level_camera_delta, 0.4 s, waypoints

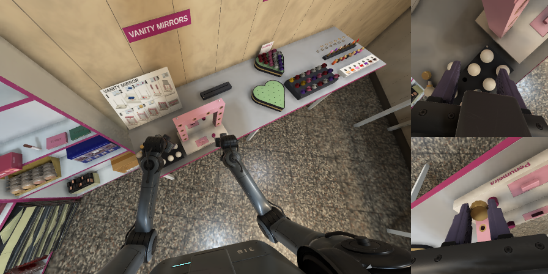R 94 796 294, -7 92 38, -100 -4 -9, 28. L -210 731 261, -1 92 38, 85 21 -49, 60. Base. Head -10 68. Camera 908, 0 93 37, 100 0 0

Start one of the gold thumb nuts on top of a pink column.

R499500500500500500472 L499500500500500500500 B499489471 E501500
